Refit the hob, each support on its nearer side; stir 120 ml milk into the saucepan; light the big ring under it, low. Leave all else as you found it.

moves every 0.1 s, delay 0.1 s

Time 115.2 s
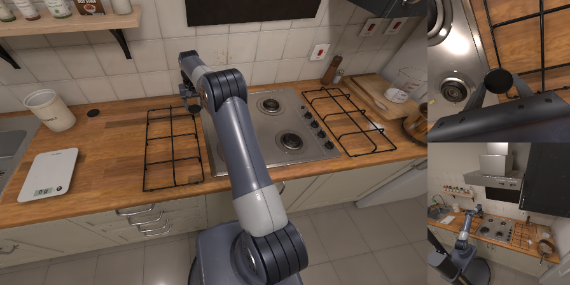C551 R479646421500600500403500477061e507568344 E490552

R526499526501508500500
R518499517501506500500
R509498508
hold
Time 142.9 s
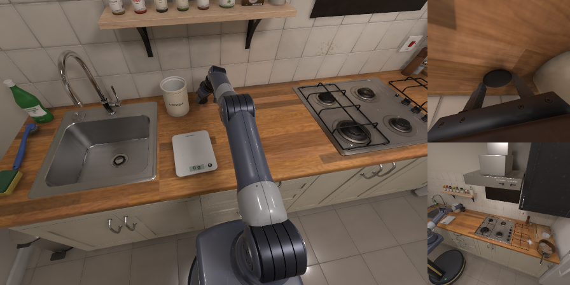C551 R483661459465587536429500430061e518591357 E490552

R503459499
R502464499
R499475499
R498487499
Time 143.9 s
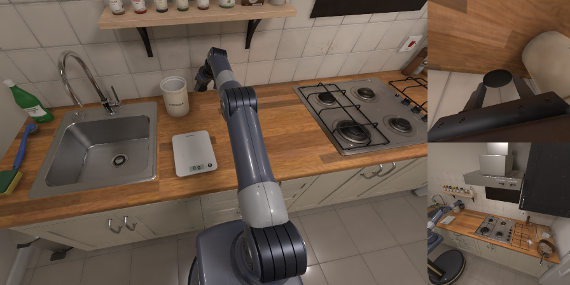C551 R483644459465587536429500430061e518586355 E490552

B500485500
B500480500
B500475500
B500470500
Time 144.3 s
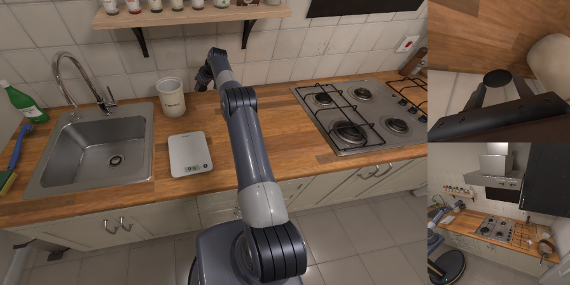C551 R483644459465587536429500430061e520586356 E490552

B500465500
B500461500
B500457500
B500453500
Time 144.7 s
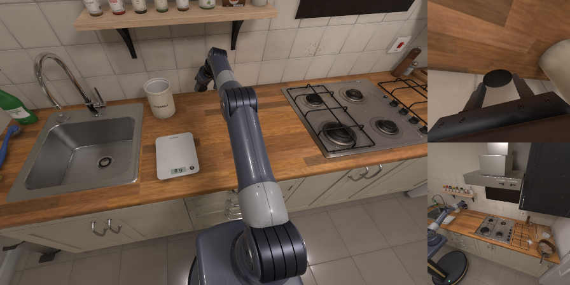C551 R483644459465587536429500430061e521586356 E490552

B500449501
B500444501
B500442500
B500440500
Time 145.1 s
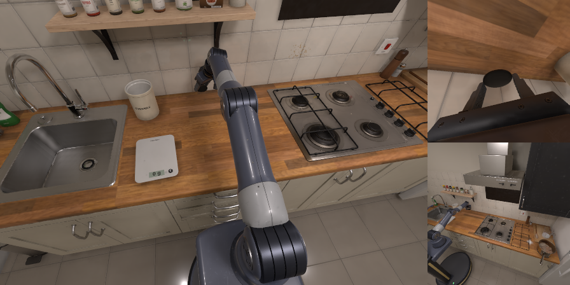C551 R483644459465587536429500430061e521586356 E490552

B500437500
B500435500
B500432500
B501431500
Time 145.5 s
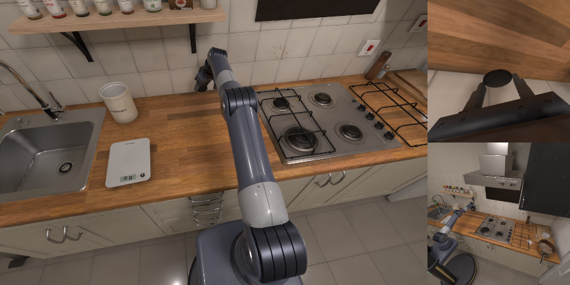C551 R483644459465587536429500430061e521586356 E490552

B501428500
B500428500
B500426500
B500427501
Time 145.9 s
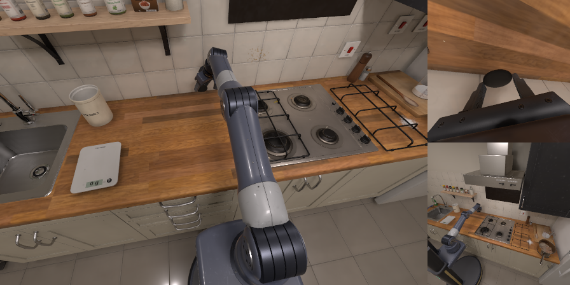C551 R483644459465587536429500430061e522586356 E490552

B500428501
B500427500
B500429500
B500428500
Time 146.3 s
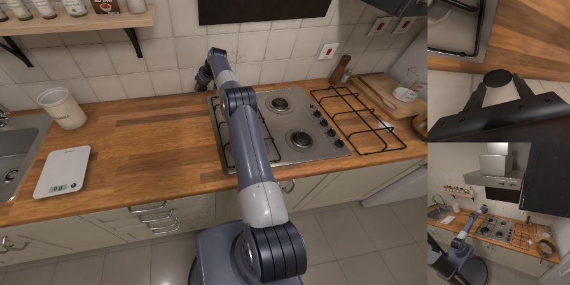C551 R483644459465587536429500430061e522586356 E490552

B500431500
B500431500
B500435500
B500437500
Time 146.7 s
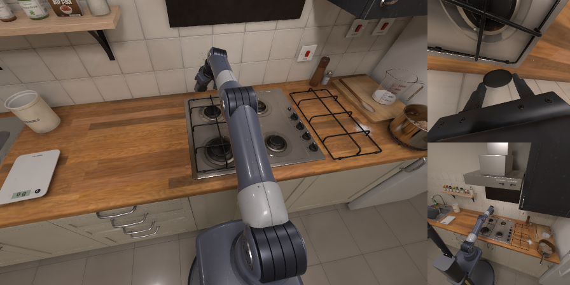C551 R483644459465587536429500430061e521586356 E490552

B500440500
B500443501
B500446501
B500450500
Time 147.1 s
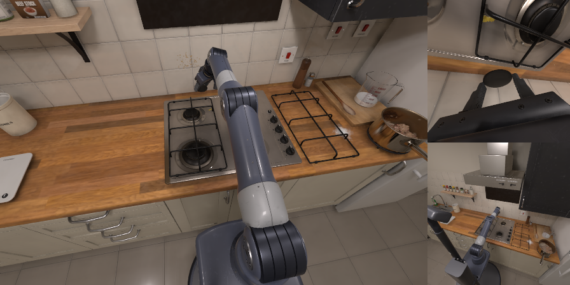C551 R483644459465587536429500430061e518586355 E490552

B500453500
B500458500
B500462500
B500467500
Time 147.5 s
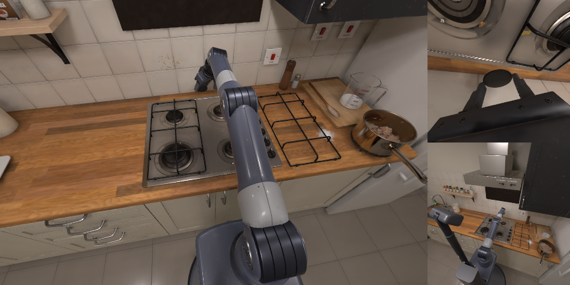C551 R483644459465587536429500430061e520586355 E490552

B500471500
B500476500
B501481500
B501485500
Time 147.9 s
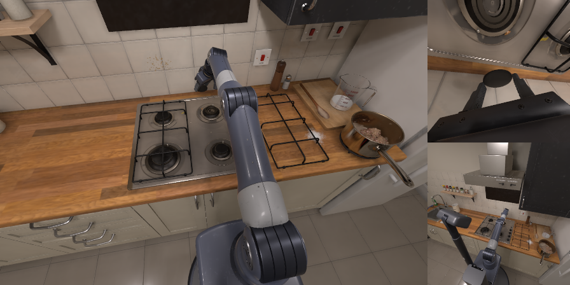C551 R483644459465587536429500430061e518586355 E490552

B500490500
hold
hold
hold
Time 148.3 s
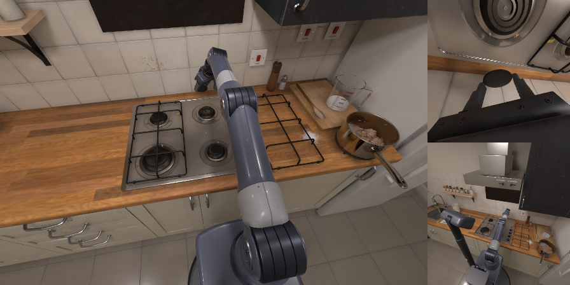C551 R483644459465586536429500430061e518586355 E490552

hold
hold
R499499493500503500500
R497499486500507500500
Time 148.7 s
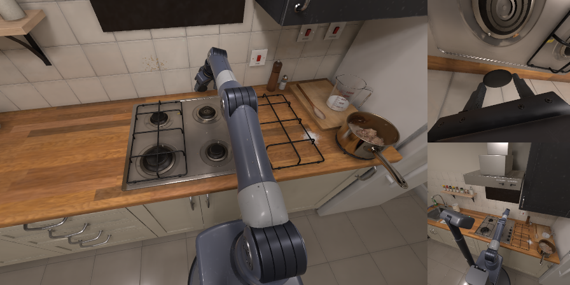C551 R483644459465587536429500430061e518586355 E490552

R496497477500512500500
R495498469500516500500
R493498462500519500500
R492498459500521500500
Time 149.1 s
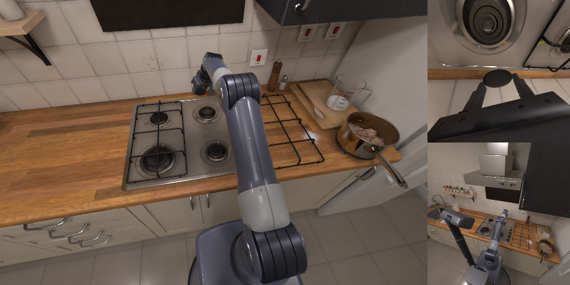C551 R480644448473586542416500446061e514564344 E490552

R493499462500519500500
R494499468500516500500
R496499477499512500500
R498499485499508501500
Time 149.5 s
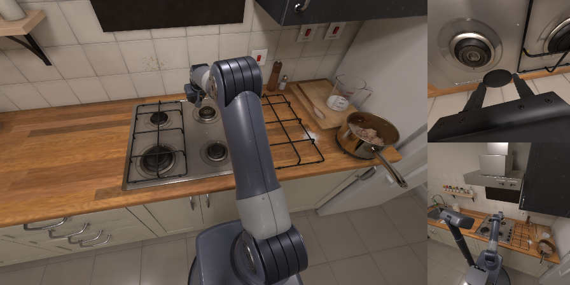C551 R477644433485586549404500470061e510553334 E490552

R500500491
R501499496500501500500
hold
hold
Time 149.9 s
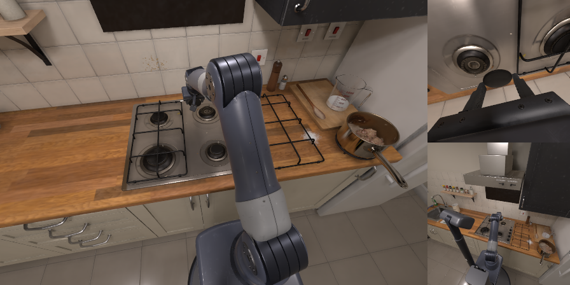C551 R477644430487586549403500475061e510552333 E490552

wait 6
R502499499
hold
hold
hold
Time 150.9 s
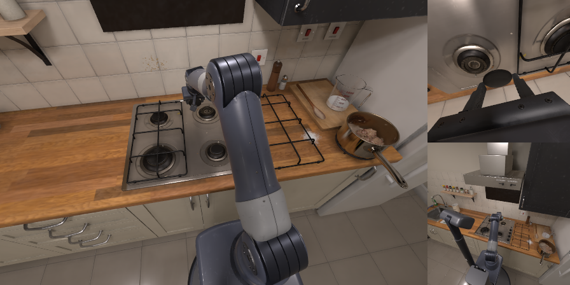C551 R477644430487586549403500475061e510552333 E490552

R508503501
R516508503
R524514505
R528517505
R526517505
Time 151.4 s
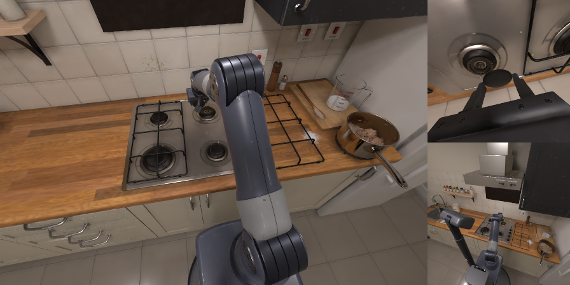C551 R484649432487586549403500475061e514554336 E490552

R520514503
R511513501
R505513500
R502507500
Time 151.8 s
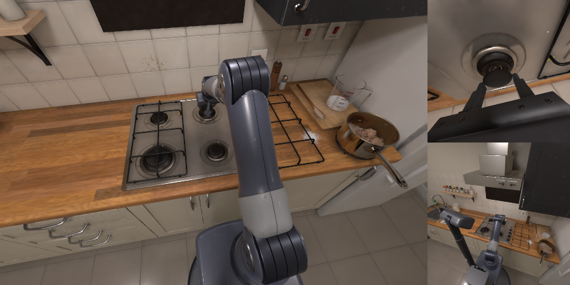C551 R491656434487586549403499475061e516557339 E490552

R501501499
hold
hold
R499502499
R498504499500500499500
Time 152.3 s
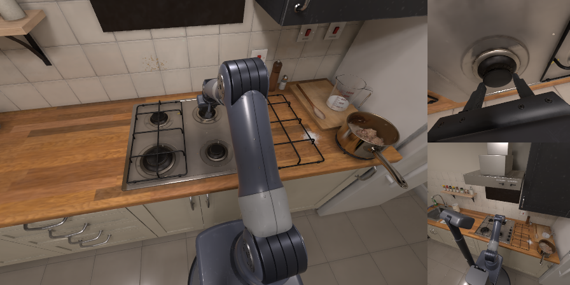C551 R492658434487586549403500475061e516557339 E490552

hold
R500500499
hold
hold
R501499499500500500515
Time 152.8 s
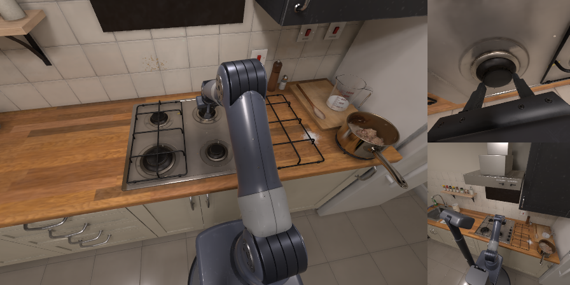C551 R491659434488587549403500475061e515558340 E490552

hold
hold
hold
hold
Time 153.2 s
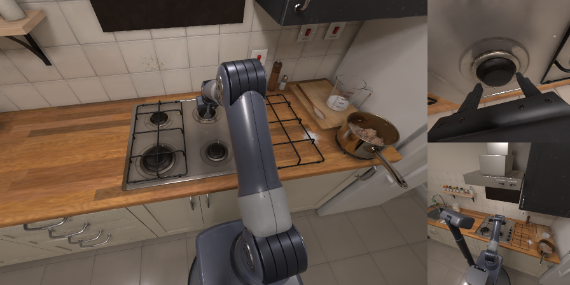C551 R491659434488587549403501475076e515558340 E490552

hold
R501489499500500500460
R506480498499500500460
R523481494496501500461
R540486490493501499500
